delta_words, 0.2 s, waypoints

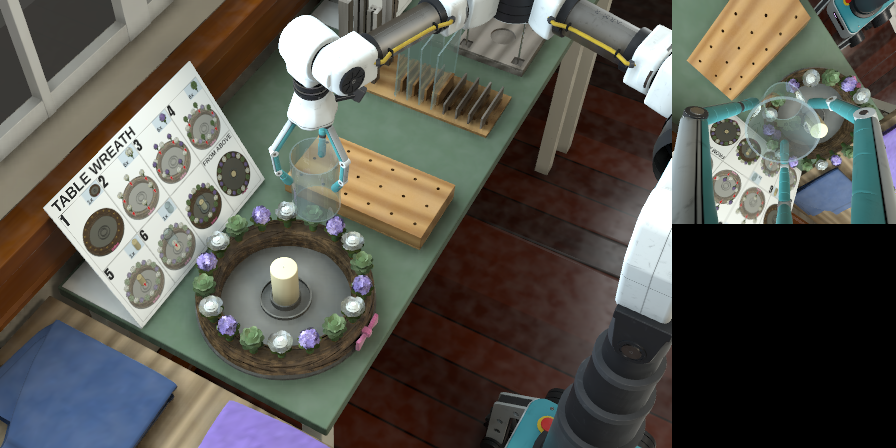R -45 1224 1083, 0 100 0, -22 0 -98, 83, tips 0 -49 199, 41 24 199, -40 24 199. Base. Camera 2229, 0 78 62, 100 1 0

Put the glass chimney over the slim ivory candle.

R left 31 up 8 near 63 cw 5 close 15t500520497i473484494m526484494
